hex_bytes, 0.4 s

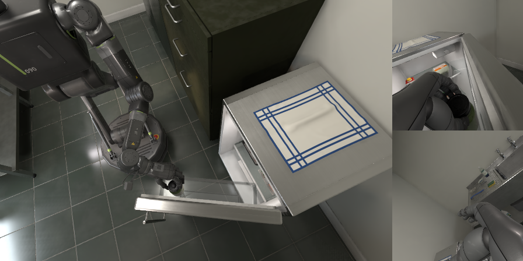R -551 217 147, 98 6 21, 20 7 -98, 96, tips 15 -12 123, 21 106 124, 4 106 125, -13 107 122, -28 104 102. L -156 797 108, 25 88 -40, -97 22 -12, 41, tips 15 -19 124, 21 -75 126, 3 -75 126, -12 -69 122, -28 -71 109. Camera 1587, -7 91 42, 100 8 0

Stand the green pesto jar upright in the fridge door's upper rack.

80080080080080080000080080080080080080080080080080080080080080080070F8849F9800800800B98800800800800800800800800800800800800800800800
